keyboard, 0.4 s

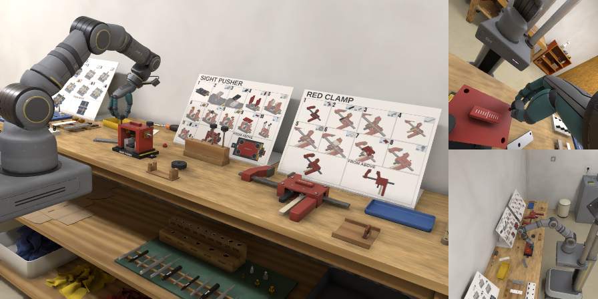R -339 290 1314, -2 100 1, -81 -1 -59, 17, tips 12 22 105, 21 51 106, 5 52 105. Base. Camera 422, 2 28 96, 100 -7 0

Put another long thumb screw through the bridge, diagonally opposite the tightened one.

> f4 q15 x15
